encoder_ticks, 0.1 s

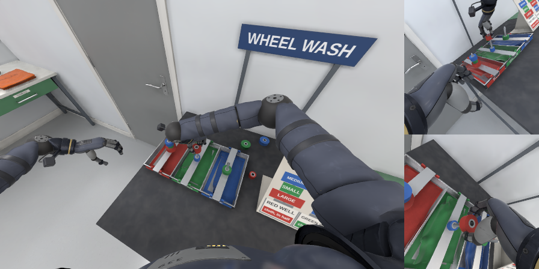R joints 82 8 -108 89 58 -97 122, 513 -37 154, -14 -10 -99, 78 -63 -4, 39, tips 15 19 124, 24 73 126, 6 72 125, -10 43 56, -22 41 50. L joints 42 64 -55 75 130 -64 -70, 504 343 166, -10 -34 -93, -50 83 -25, 60, tips 15 -9 124, 21 -84 125, 4 -84 125, -13 -84 122, -27 -86 109. Torso joints 847. Base. Head -8 50. Camera 127 -10 714, 64 -9 -77, -14 -99 0
2982,2141,823,3060,2705,940,3431,39,15,19,124,24,73,126,6,72,125,-10,43,56,-22,41,50,2527,2781,1424,2901,3524,1319,1257,60,15,-9,124,21,-84,125,4,-84,125,-13,-84,122,-27,-86,109,847,0,0,2048,1958,2617

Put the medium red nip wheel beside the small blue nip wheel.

2978,2139,821,3056,2702,943,3431,24,17,32,122,23,66,124,6,67,123,-10,43,55,-21,41,50,2527,2782,1424,2901,3524,1319,1257,60,15,-9,124,21,-84,125,4,-84,125,-13,-84,122,-27,-86,109,847,0,0,2048,1958,2617
